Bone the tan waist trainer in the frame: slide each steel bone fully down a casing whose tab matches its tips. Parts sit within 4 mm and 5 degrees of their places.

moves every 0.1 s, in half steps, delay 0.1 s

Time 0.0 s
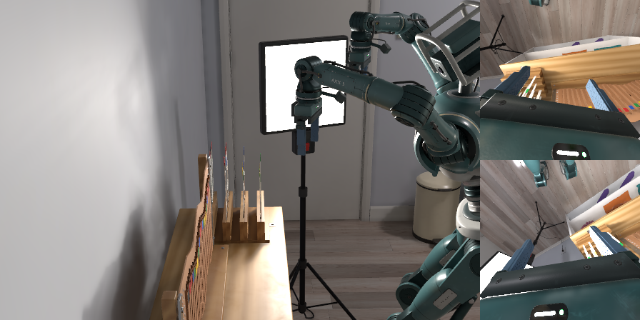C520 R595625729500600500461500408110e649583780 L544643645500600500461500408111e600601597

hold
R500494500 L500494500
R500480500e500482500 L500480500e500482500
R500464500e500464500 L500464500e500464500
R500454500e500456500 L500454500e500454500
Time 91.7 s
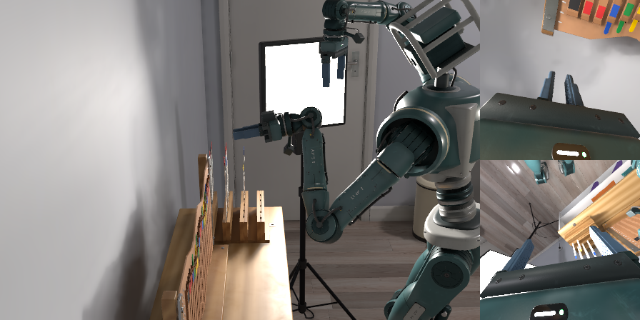C520 R571612707500600500451500413110e630571752 L494636659402517502498500400021e552687612

L538548594
L534554592
L528558591e524516543
L518562589
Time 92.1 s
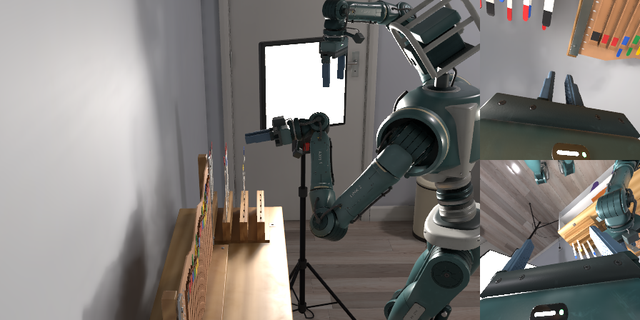C520 R571612707500600500451500413110e630571752 L503647679402517502498500400021e557692626

L512564589
L510568589
L508570588
L508570584e520504541
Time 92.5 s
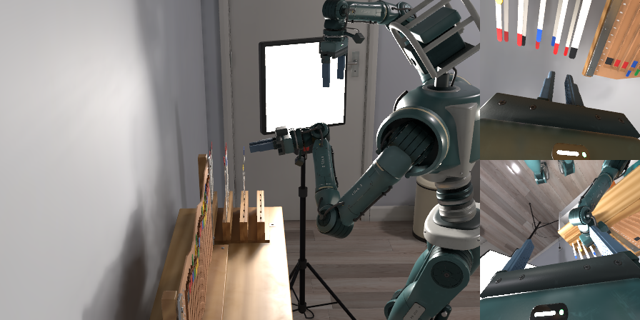C520 R571612707500600500451500413110e630571752 L505661698401517502498500400021e563694635

L508572584
L507570582500500500500
L507568578
L501560566
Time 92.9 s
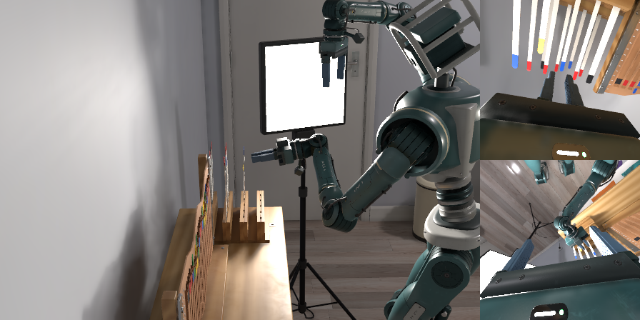C520 R571612707500600500451500413110e630571752 L507677717401517501499500400021e568695645

L490546550
L473528531
L461512514
L464504504
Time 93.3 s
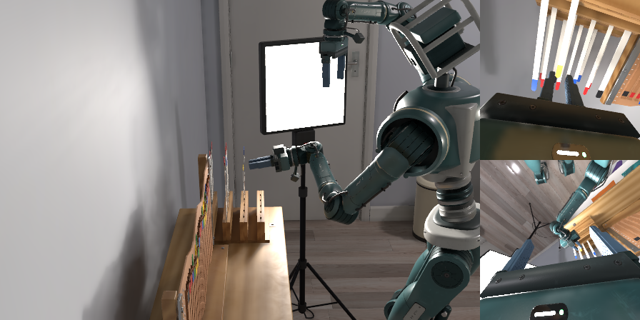C520 R571612707500600500451500413110e630571752 L503685726401517501499500400021e570693653

L474500501
L486502499
hold
hold
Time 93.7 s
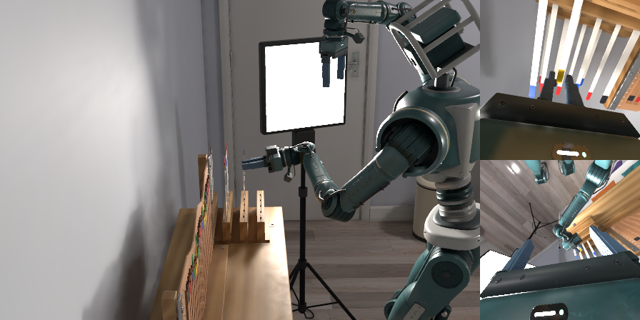C520 R571612707500600500451500413110e630571752 L499686726401517502498500400021e568691654

hold
L500500500500500500479
hold
hold
hold
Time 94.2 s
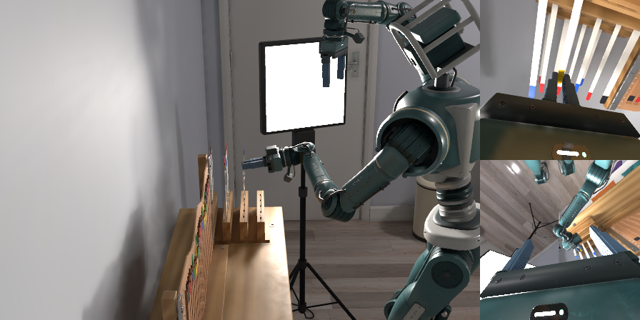C520 R571612707500600500451500413110e630571752 L499686726401517502498500400011e568691654

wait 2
L500492500
L500476500
L500452500e486486505
L500424500e480478511
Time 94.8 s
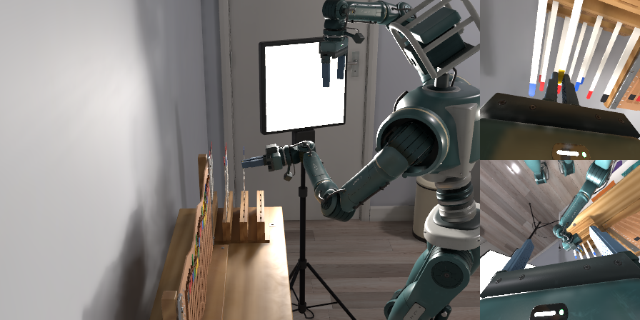C520 R571612707500600500451500413110e630571752 L499684726401517502498500400010e568690654

L500406500e479472517
L500398498e479468521
L501406488
L499428470
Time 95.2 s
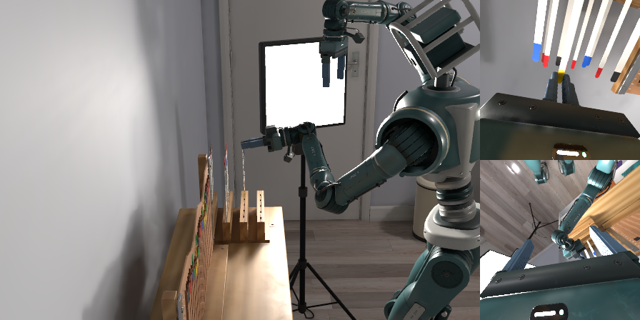C520 R571612707500600500451500413110e630571752 L499665726401517502498500400010e563685657

L498452444
L495474418
L494492398
L493498392e488532413
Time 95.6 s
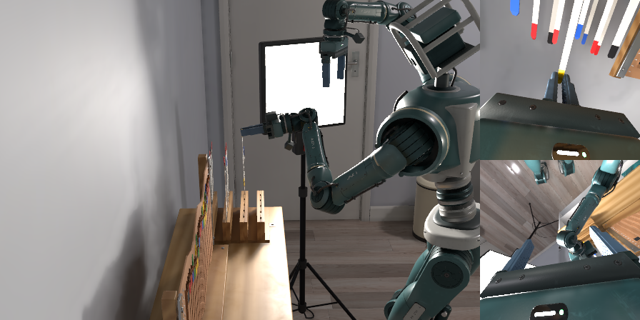C520 R571612707500600500451499413110e630571752 L498653715402517502498500400010e560685652

L493500390e490526409
L493502390e496524408
L491502390e500520408
L487500389e502514404
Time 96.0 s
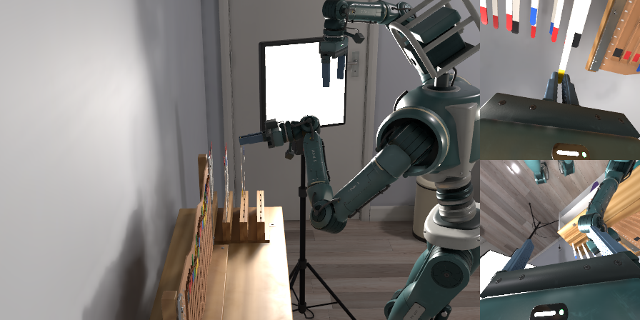C520 R571612707500600500451499413110e630571752 L497653691401517502498500400010e558691633

L481498391e504508404
L474496393e506500404
L470490395e508494404
L470482397e508486408
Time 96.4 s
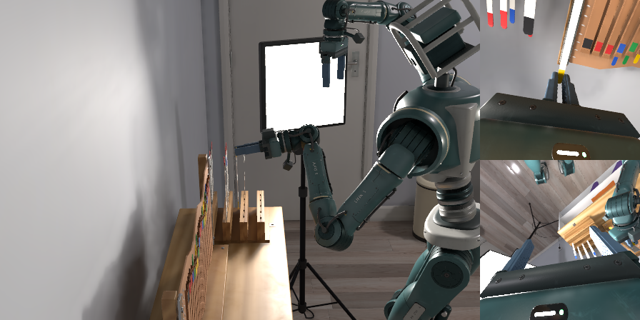C520 R571612707500600500451500413110e630571752 L493653667402517502498500400010e559693612

L470478397e510480410
L470474395
L474472397
L480472397
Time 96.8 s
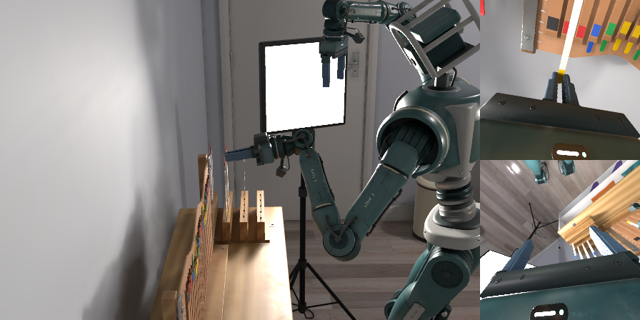C520 R571612707500600500451499413110e630571752 L486648644402517502498500400010e561689592

L484472395
L488470393
L491470392
L491472392
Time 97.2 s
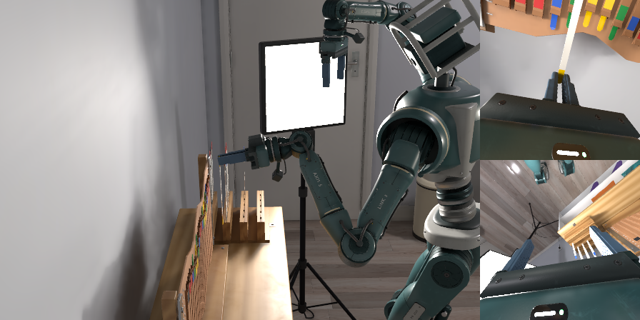C520 R571612707500600500451500413110e630571752 L483642622402517502498500400010e568684577

L490472394
L490472394500500500500
L492472394
L493472392
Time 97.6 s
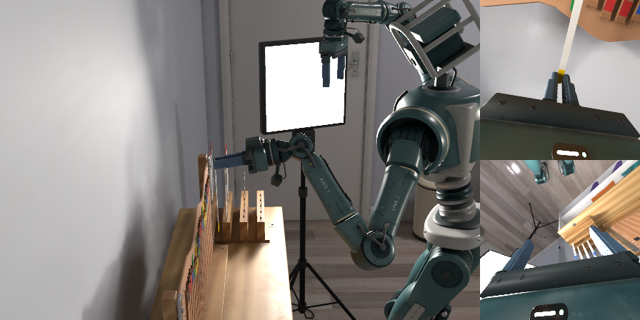C520 R571612707500600500451499413110e630571752 L481636599402518502498500400010e576682569

L490472394e513484477
L490472394
L492472394
L492472394
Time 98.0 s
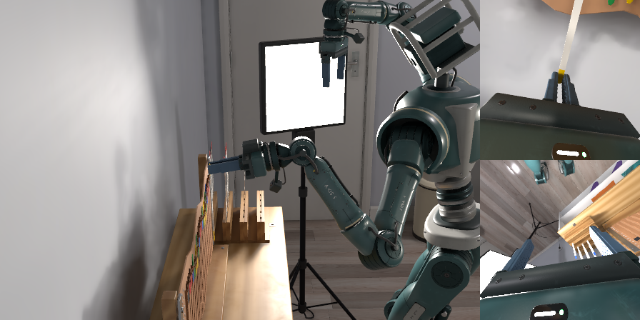C520 R571612707500600500451500413110e630571752 L479630575402518502498500400010e578679564

L488474401
L486478415
L477486435
L466492459
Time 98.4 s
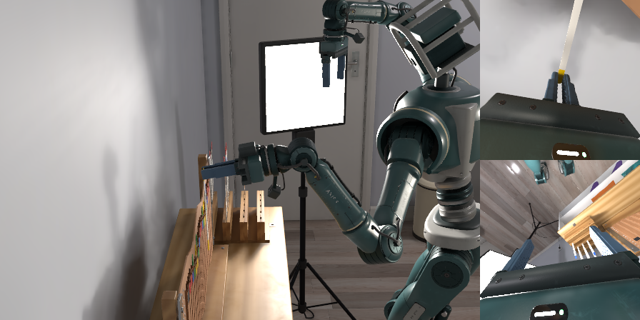C520 R571612707500600500451500413110e630571752 L476624554402518502498500400010e577673561

L461498478
L468502491
L482502495
hold
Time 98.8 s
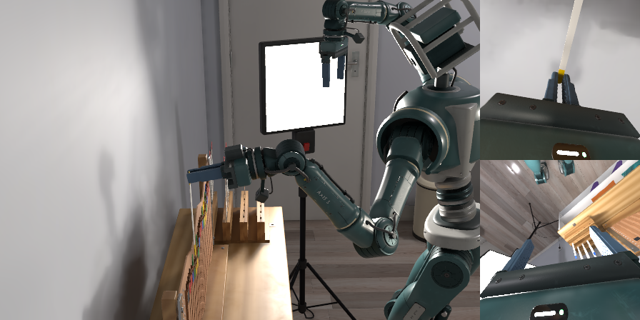C520 R571612707500600500451500413110e630571752 L469623548402518502498500400010e573668559

hold
hold
L498508502500500502509
L498518502
L500524502
